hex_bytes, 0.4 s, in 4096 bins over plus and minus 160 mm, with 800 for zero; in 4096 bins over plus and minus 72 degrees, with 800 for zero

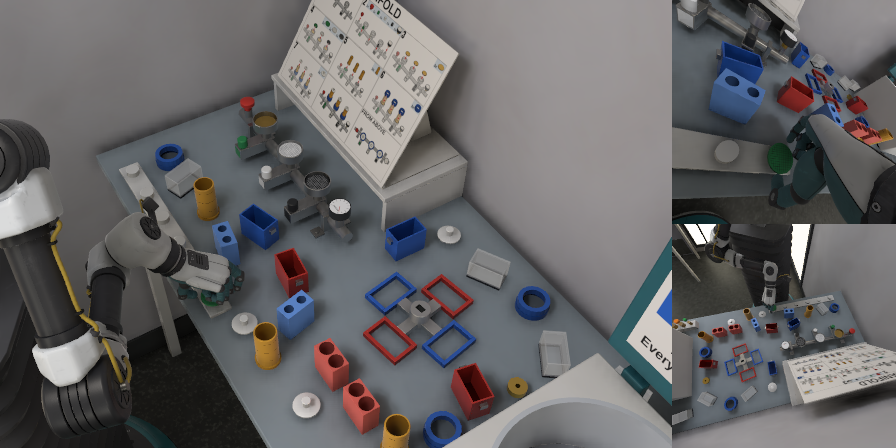R -226 1159 868, 0 100 0, 98 0 17, 34, tips 15 13 111, 15 81 112, 6 44 74, -10 40 66, -21 39 59. Base. Camera 1186, 0 74 67, 100 0 0

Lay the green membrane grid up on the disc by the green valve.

8037FF888800800800A3B800800800800800800800800800800800800800800800800800800
